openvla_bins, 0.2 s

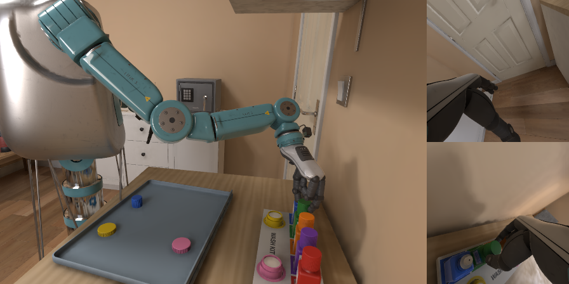R 219 145 603, -3 96 28, 33 27 -91, 19, tips 15 24 124, 16 70 125, 7 45 63. L -284 -6 1326, -2 96 28, -93 9 -37, 96, tips 15 12 123, 21 -106 124, 4 -106 125. Base. Camera 419, 2 -96 -28

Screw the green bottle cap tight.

129 128 128 129 57 106 61 128 127 128 128 129 128 128 128 130 128 128 128 128 128 128 255 128 128 128 128 128 128 128 128 128 128 128 128
